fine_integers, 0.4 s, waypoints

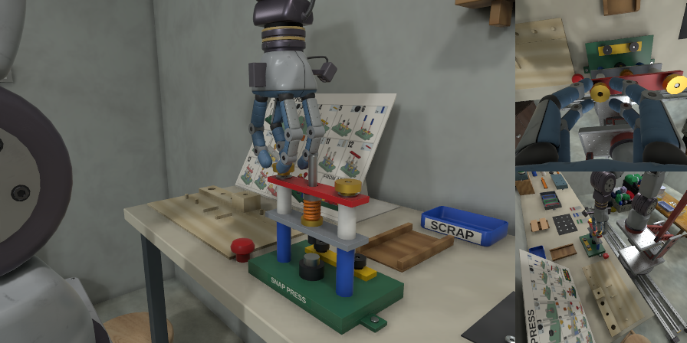R 666 84 1002, 0 0 -100, -8 -100 0, 23, tips 18 -19 147, 18 20 146, -18 20 147, -18 -20 146. Camera 325 -316 1104, 57 79 -22, 81 -59 -2
66556,8441,100211,31357,-1315,-1,2299,1822,-1918,14672,1842,1981,14637,-1842,1975,14679,-1842,-1999,14635

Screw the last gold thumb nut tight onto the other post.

66594,8464,100158,28560,13059,37,2266,1810,-1941,14664,1842,1959,14641,-1842,1995,14660,-1842,-1957,14623
